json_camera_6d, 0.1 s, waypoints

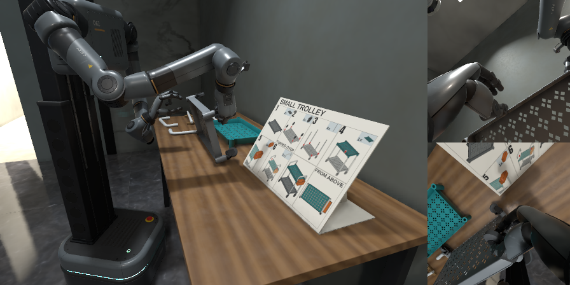R 25 -117 888, -34 14 93, 32 95 -2, 19, tips 17 28 123, 25 63 125, 6 64 124, -14 43 56. L -152 -172 1021, 96 -11 25, 2 94 35, 29, tips 17 -24 123, 26 -70 125, 6 -70 125, -13 -40 67. Base. Camera 413, 0 -94 -35
{"right": {"position": [0.025, -0.117, 0.888], "rotation": [0.886, -0.287, 0.364, 0.316, 0.948, -0.023], "gripper": 0.019, "thumb": [0.017, 0.028, 0.123], "index": [0.025, 0.063, 0.125], "middle": [0.006, 0.064, 0.124], "ring": [-0.014, 0.043, 0.056]}, "left": {"position": [-0.152, -0.172, 1.021], "rotation": [0.274, 0.335, -0.901, 0.020, 0.935, 0.354], "gripper": 0.029, "thumb": [0.017, -0.024, 0.123], "index": [0.026, -0.070, 0.125], "middle": [0.006, -0.070, 0.125], "ring": [-0.013, -0.040, 0.067]}, "base": [0.000, 0.000, 0.000]}

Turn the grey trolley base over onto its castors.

{"right": {"position": [0.025, -0.117, 0.889], "rotation": [0.885, -0.297, 0.358, 0.325, 0.945, -0.022], "gripper": 0.004, "thumb": [0.022, 0.063, 0.108], "index": [0.024, 0.045, 0.118], "middle": [0.006, 0.047, 0.116], "ring": [-0.013, 0.042, 0.056]}, "left": {"position": [-0.135, -0.163, 1.029], "rotation": [0.273, 0.339, -0.900, -0.013, 0.937, 0.349], "gripper": 0.030, "thumb": [0.017, -0.024, 0.123], "index": [0.025, -0.070, 0.125], "middle": [0.006, -0.070, 0.125], "ring": [-0.013, -0.040, 0.066]}, "base": [0.000, 0.000, 0.000]}
